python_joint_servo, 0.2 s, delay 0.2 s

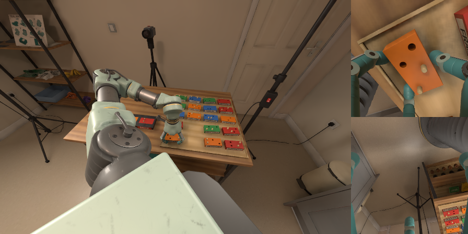R joints 106 56 -69 134 -111 137 122, 312 -248 295, 0 0 -100, 0 100 0, 142, tips 0 -82 147, 71 41 147, -71 41 147. L joints 58 86 -81 137 -136 91 77, 274 384 27, 0 0 -100, 63 78 0, 62, tips 0 40 147, 33 -20 146, -33 -20 146. Torso joints 339. Base. Head 55 45. Camera 71 67 576, 40 58 -71, 82 -57 0
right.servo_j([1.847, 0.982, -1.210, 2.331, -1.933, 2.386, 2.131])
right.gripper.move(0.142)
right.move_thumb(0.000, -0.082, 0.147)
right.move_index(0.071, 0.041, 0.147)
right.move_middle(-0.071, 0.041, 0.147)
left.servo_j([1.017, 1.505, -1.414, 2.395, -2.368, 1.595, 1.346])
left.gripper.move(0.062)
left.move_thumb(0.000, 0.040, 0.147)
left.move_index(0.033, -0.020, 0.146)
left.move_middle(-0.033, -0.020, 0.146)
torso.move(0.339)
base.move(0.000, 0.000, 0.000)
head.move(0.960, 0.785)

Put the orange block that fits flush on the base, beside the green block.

right.servo_j([1.848, 0.982, -1.209, 2.332, -1.931, 2.386, 2.133])
left.servo_j([1.039, 1.641, -1.381, 2.400, -2.267, 1.562, 1.216])
left.gripper.move(0.044)
left.move_thumb(0.000, 0.033, 0.146)
left.move_index(0.029, -0.016, 0.146)
left.move_middle(-0.029, -0.016, 0.146)
